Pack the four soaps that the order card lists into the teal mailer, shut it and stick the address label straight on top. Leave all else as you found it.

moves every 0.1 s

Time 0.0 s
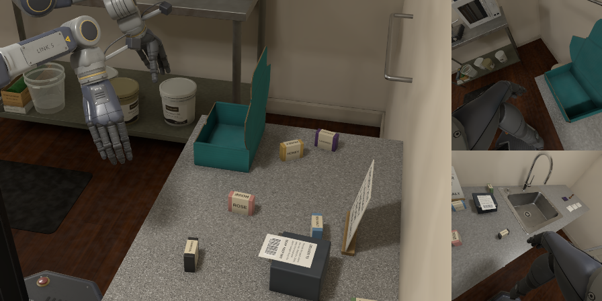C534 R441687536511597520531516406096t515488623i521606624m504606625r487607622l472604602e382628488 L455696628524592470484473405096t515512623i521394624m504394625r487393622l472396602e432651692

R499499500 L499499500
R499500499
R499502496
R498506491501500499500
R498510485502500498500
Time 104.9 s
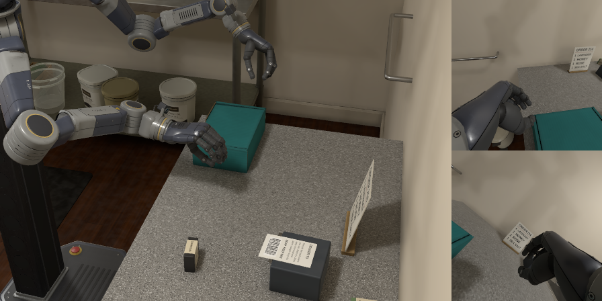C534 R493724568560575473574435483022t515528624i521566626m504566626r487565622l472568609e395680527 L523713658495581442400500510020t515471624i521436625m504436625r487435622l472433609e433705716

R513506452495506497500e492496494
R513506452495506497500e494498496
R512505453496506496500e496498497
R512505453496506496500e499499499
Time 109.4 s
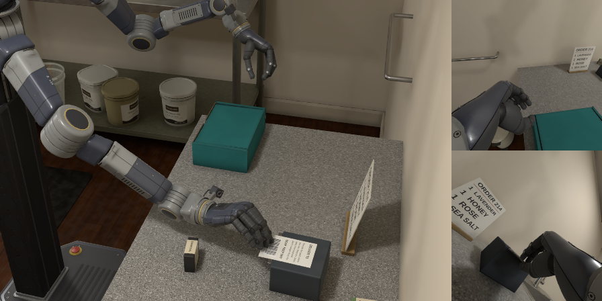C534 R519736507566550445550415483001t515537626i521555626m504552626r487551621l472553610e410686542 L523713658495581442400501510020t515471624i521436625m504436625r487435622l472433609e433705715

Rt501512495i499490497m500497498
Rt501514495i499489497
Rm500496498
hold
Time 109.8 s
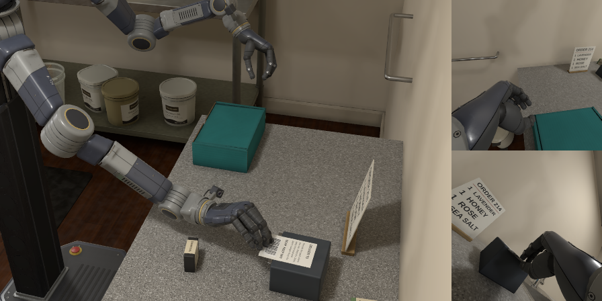C534 R520736506566550444550415483000t515539624i522553626m504552625r487547621l472549610e410686542 L523713658495581442400501510020t515471624i521436625m504436625r487435622l472433609e433705716

hold
R501492500m500497499
R504483501
R506478500500499500500
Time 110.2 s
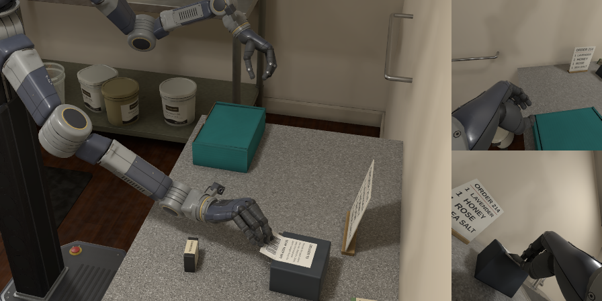C534 R521732506566550444550415483000t515540624i521551626m504551625r487548621l472549610e409684540 L523713658495581442400500510020t515471624i521436625m504436625r487435622l472433609e433705715

R505476501t501507498i499495498m501498499r500499500
R503472500
R501469503e497484487
R492475514500500499500
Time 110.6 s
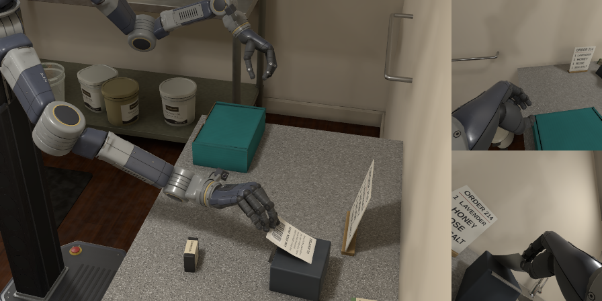C534 R523721507567550445550415483000t515540624i521551626m505552625r487547621l472549610e407678534 L523713658495581442400501510020t515471624i521436625m504436625r487435622l472433609e433705716

R482485527499499498500
R475495536499499497500
R472501541499500497500t501509497i499493497m500496498e486511497
R473503544499500497500t501510496e490512501
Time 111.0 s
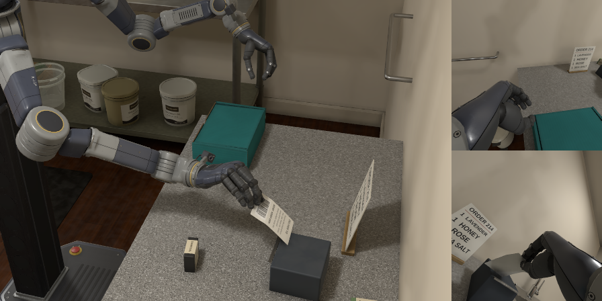C534 R513717522569547445547413484000t515540624i521551626m505552625r487547621l472549610e399680530 L523713658495581442400501510020t515471624i521436625m504436625r487435622l472433609e433705716

R475503546499499497500t502511496e494513504
R479502548499499497500i500492497e499515509
R484502550499499497500e505515513
R489501551499499497500e511514517
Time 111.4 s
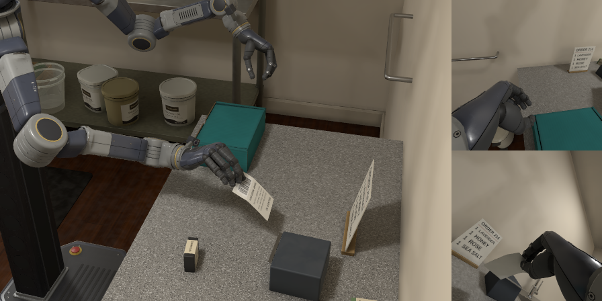C534 R505718543571544445544411486000t515541624i521551626m504552625r487547621l472549610e398686533 L523713658495581442400501510020t515471624i521436625m504436625r487435622l472433609e433705716

R492500551t501508497i499493498e514514521
R494499552499500498500t501506498i499495498m500497498e516514524
R494499553499500497500e518514527
R495499552499499497500t501507498e518512529
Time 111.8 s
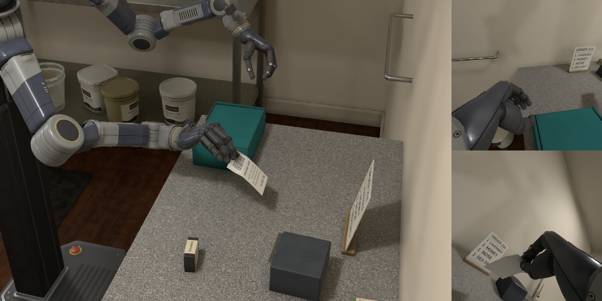C534 R502718566573541445541410487000t515539624i521549625m504552625r487547621l472549610e405692543 L523713658495581442400500510020t515471624i521436625m504436625r487435622l472433609e433705716

R495499551499499497500t501509497i500498499m500497499e518510531
R495499550499499497500e518509534
R495499550499499497500e517508536
R495499551500500497500e517507538
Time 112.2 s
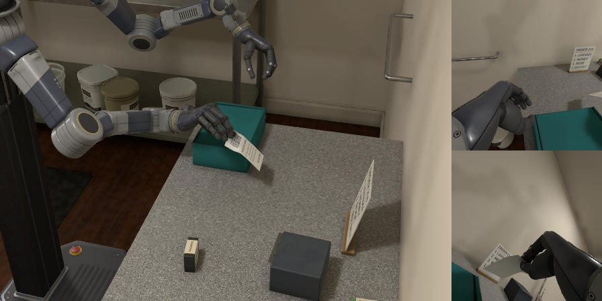C534 R501717589575536445537408489000t515539624i521549625m504552625r487547621l472549610e412697558 L523713658495581442400501510020t515471624i521436625m504436625r487435622l472433609e433705715

R494499551500500497500e516505540
R493499550499499497500e513503541
R491498550499499497500e511501541
R488497549499499498500e509500542
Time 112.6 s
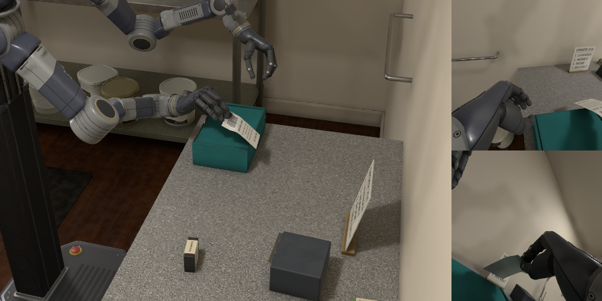C534 R499717612577532445533406491000t515539624i521549625m504552625r487547621l472549610e419698576 L523713658495581442400500510020t515471624i521436625m504436625r487435622l472433609e433705716

R487496548499499498500
R488497541500499498500
R490498531500499498500
R494498516
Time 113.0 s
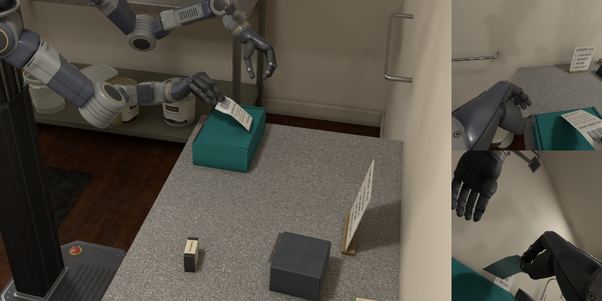C534 R494716631579530446530405492000t515539624i521549625m504552625r487547621l472549610e420698592 L523713659495581442400501510020t515471624i521436625m504436625r487435622l472433609e433705716

R498499504
hold
hold
hold
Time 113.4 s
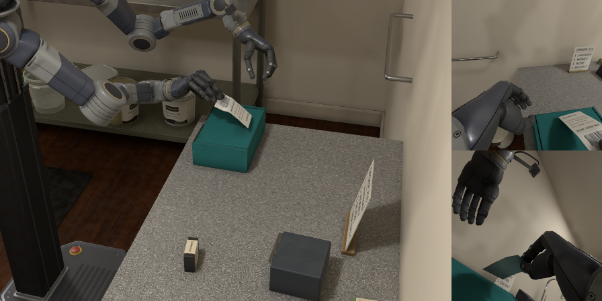C534 R494716632579530446530405492000t515539624i521549625m504552625r487547621l472549610e420698593 L523713658495581442400500510020t515471624i521436625m504436625r487435622l472433609e433705715

hold
hold
R499500498
hold
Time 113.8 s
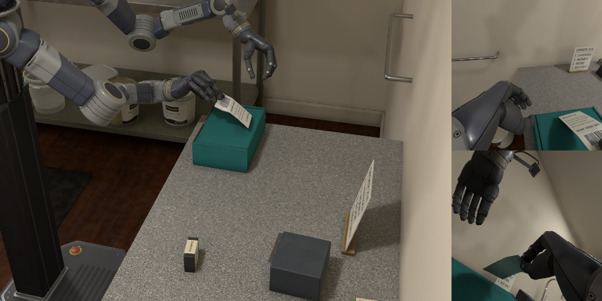C534 R494716632579530446530405492000t515539624i521549625m504552625r487547621l472549610e420698593 L523713659495581442400500510020t515471624i521436625m504436625r487435622l472433609e433705716

hold
hold
R498510501500503500500 L492501484
R497521502500505500500t502509497i500499500m500496498 L486504468
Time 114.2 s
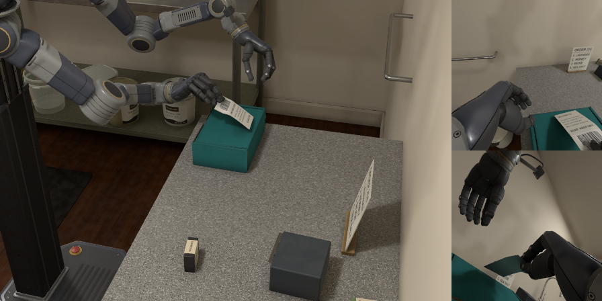C534 R494720632577530444530405491000t515539624i521549625m504552625r487547621l472549610e420698595 L521714654495581442400500510020t515471624i521436625m504436625r487435622l472433609e432706715

R495521502500504500500 L483507458
R495517500t502510497 L482507453
R495516500500501500500t502508498 L481507453
R495515500i499496498 L481508456499500500500e500504488
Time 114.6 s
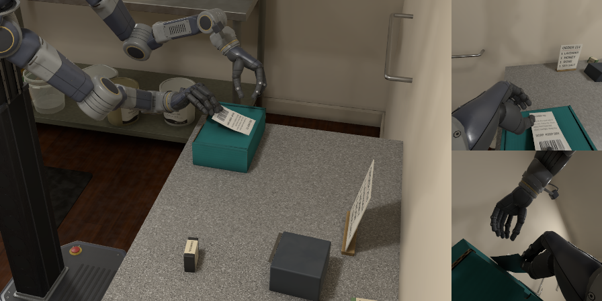C534 R492728633575529441529405491000t515540624i521551626m504551625r487547621l472549610e416700603 L514717634495581442400500510020t515471624i521436625m504436625r487435622l472433609e431709707

R495513501 L484512466
R496511501t501507497 L488515476
R497506500 L489518483
L490520488
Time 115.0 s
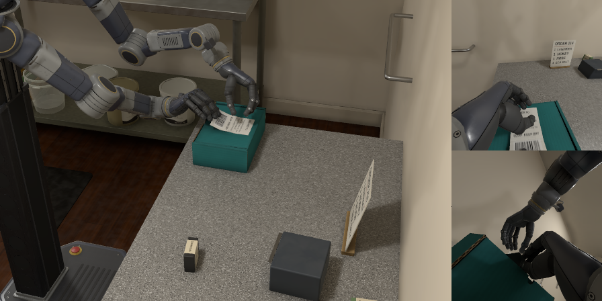C534 R491732633575529441529405491000t515540624i521552626m504551625r487547621l472549610e414701607 L508724624495581441400500510020t515471624i521436625m504436625r487435622l472433609e428712704

L491518490
L493515492
L496509496
hold
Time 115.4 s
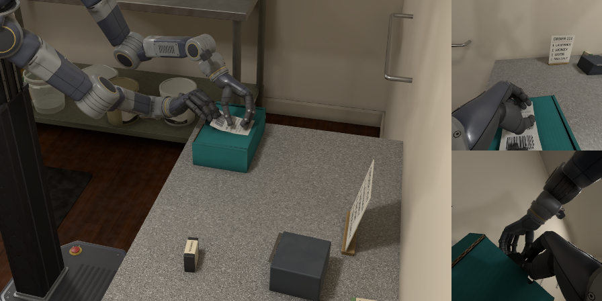C534 R491732633575529441530405490000t515540624i521552626m504551625r487547621l472549610e414701607 L506730621495581441400501510020t515471624i521436625m504436625r487435622l472433609e425714702

hold
hold
L498502499
L498505499
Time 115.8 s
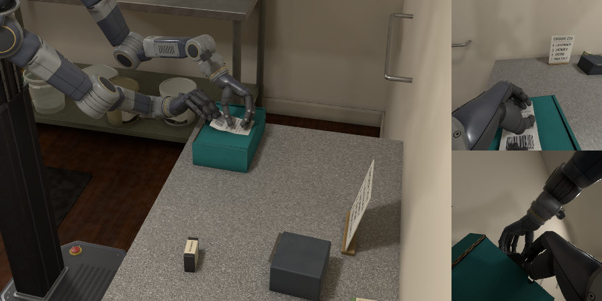C534 R491732633575529441530405491000t515540624i521551625m504551625r487547621l472549610e414701607 L506730622495581441400501510020t515471624i521436625m504436625r488436621l472433609e424714702

L498507499
L498508499
L498508499r499498501
L498508499
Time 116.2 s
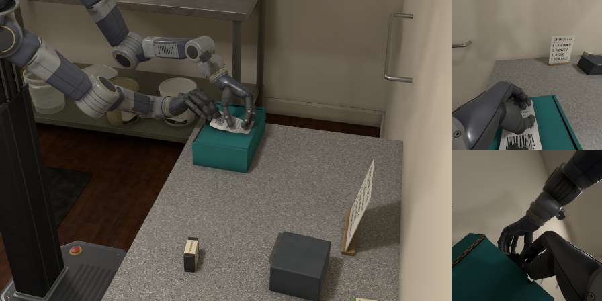C534 R491732633575529441529405491000t515540624i521551625m504551625r487547621l472549610e414701607 L507731622496581441401502510020t515471624i521436625m504436625r488437620l472433609e424714702

L498508499
hold
Lr498497502
Rt500507498 L497508499r498496503
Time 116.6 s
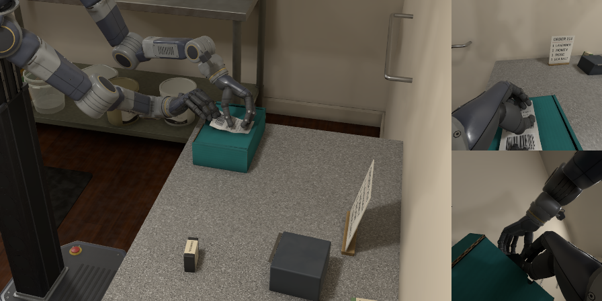C534 R491732633575529441529405491000t515540624i521551625m504551625r487547621l472549610e414701607 L507731622496581441401502510020t515471624i521436625m504436625r488437620l473433609e424714702

hold
Lr498495503
Rt500506498i500497499m500497498
Rt500502500i500499500m500499500 L498510499
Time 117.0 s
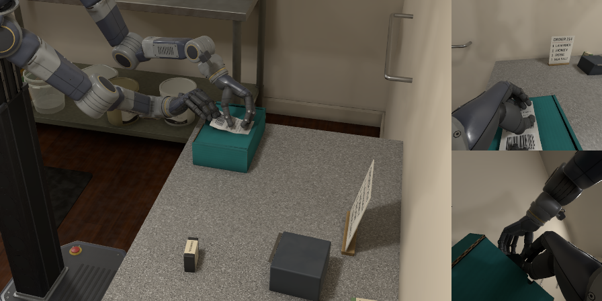C534 R491732633575529441529405491000t515540624i521551626m504552625r487547621l472549610e414701607 L507731622496581441401503510020t515471624i521436625m504436625r488437621l472433609e424714702

Rt500499500i500501500m500501500r500501500l500501500 Lr498494503
Rt500498500i500502500m500502500r500503500l500503500 Lr497493503
Rt500496500i500504500m500504500r500504500l500504500
Rt500495500i500505500m500505500r500505500l500505500 Lr497492503
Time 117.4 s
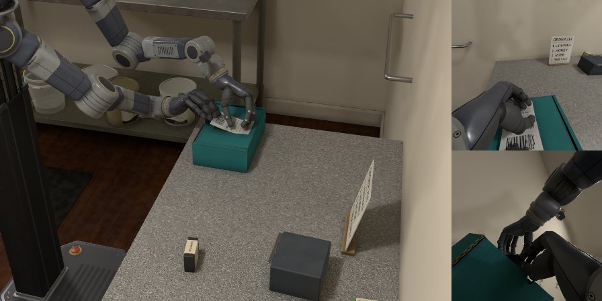C534 R491731633575529441529405490002t515538624i521554626m504555625r487550621l472552609e414701607 L507731621496581441401503510020t515471624i521436625m504436625r488437621l472433609e424714702

Rt500491500i500508500m500508500r500508500l499512500 Lr497492504
Rt499490500l500511500 Lr497491504
Rt499489501r500508500
Rt499489501r500507500 Lr497490504
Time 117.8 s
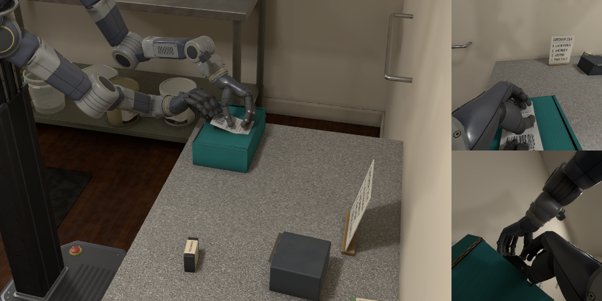C534 R491731633575529441529405490012t515535623i521561626m504561625r487559621l472564610e414701607 L507731621497581441401503510020t515471624i521436625m504436625r487437621l472433609e424714702

Rt499488501 L498510499
R498502500t499488502
R498502500t499487502 L498510499r498489504
R498501500t499487502
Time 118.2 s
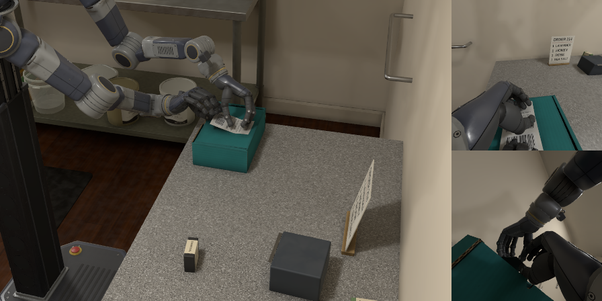C534 R491730633575530441530405490015t515531624i521561626m504562625r487563621l472564610e414701606 L507731622496581442401503510020t515471624i521436625m504436625r488437621l472433609e424714702

R499500499
R499499499t500489501 L498509499r497488503
R497498500
R491499502t499493501
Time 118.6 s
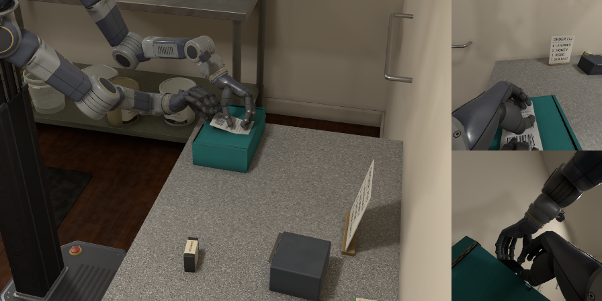C534 R491729633575530441530405490023t516524625i521561626m504562625r487563621l472564610e415701605 L507731621496581442400502510020t515471624i521436625m504436625r488437621l472433609e424714702

R483500504t499496501 Lr497488504
R477499504501498500500t497498500 Lr497487504
R477498502501496500500t495500499 Lr497484505
R489497491502493501500t498503499e502504470 L498508499500501502500r497483505
